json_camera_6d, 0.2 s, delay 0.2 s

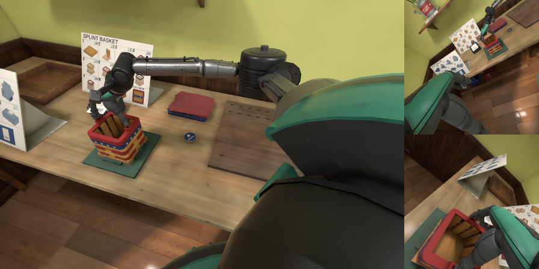R -312 -53 575, -7 67 74, -96 -25 14, 96, tips 16 -12 123, 24 104 125, 7 106 126, -10 40 66, -21 39 59. L -564 152 -65, -5 69 73, -9 72 -69, 96, tips 15 12 123, 21 -106 124, 4 -106 125, -13 -107 122, -28 -104 102. Base. Head -44 45. Camera 567, 4 -68 -73
{"right": {"position": [-0.312, -0.053, 0.575], "rotation": [-0.278, 0.698, -0.660, -0.958, -0.250, 0.139], "gripper": 0.096, "thumb": [0.016, -0.012, 0.123], "index": [0.024, 0.104, 0.125], "middle": [0.007, 0.106, 0.126], "ring": [-0.010, 0.040, 0.066], "little": [-0.021, 0.039, 0.059]}, "left": {"position": [-0.564, 0.152, -0.065], "rotation": [0.995, 0.097, -0.025, -0.088, 0.721, -0.688], "gripper": 0.096, "thumb": [0.015, 0.012, 0.123], "index": [0.021, -0.106, 0.124], "middle": [0.004, -0.106, 0.125], "ring": [-0.013, -0.107, 0.122], "little": [-0.028, -0.104, 0.102]}, "base": [0.000, 0.000, 0.000], "head": [-0.765, 0.778]}

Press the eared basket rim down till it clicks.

{"right": {"position": [-0.312, -0.045, 0.584], "rotation": [-0.278, 0.698, -0.659, -0.958, -0.250, 0.140], "gripper": 0.096, "thumb": [0.015, -0.012, 0.123], "index": [0.024, 0.106, 0.125], "middle": [0.006, 0.107, 0.125], "ring": [-0.010, 0.040, 0.066], "little": [-0.021, 0.040, 0.059]}, "left": {"position": [-0.564, 0.152, -0.065], "rotation": [0.995, 0.097, -0.025, -0.088, 0.721, -0.688], "gripper": 0.096, "thumb": [0.015, 0.012, 0.123], "index": [0.021, -0.106, 0.124], "middle": [0.004, -0.106, 0.125], "ring": [-0.013, -0.107, 0.122], "little": [-0.028, -0.104, 0.102]}, "base": [0.000, 0.000, 0.000], "head": [-0.765, 0.778]}
